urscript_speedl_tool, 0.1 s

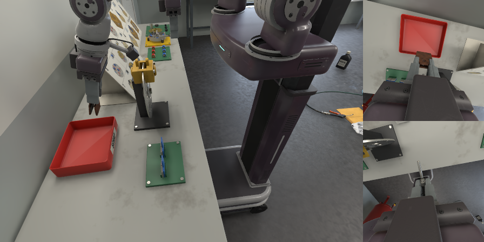R -37 242 742, 0 100 0, -10 0 100, 12. L -246 285 420, -31 95 -3, -11 0 99, 24. Base. Camera 1303, -3 68 73, 100 4 0

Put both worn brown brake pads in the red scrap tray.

speedl(in_tool([0.000, 0.000, 0.000, 0.00, 0.00, 0.00]), a=5) # right
rq_move(255) # right
speedl(in_tool([0.090, -0.024, 0.188, 0.02, 0.20, 0.01]), a=5) # left
rq_move(255) # left
set_base([0.000, 0.000, 0.00])
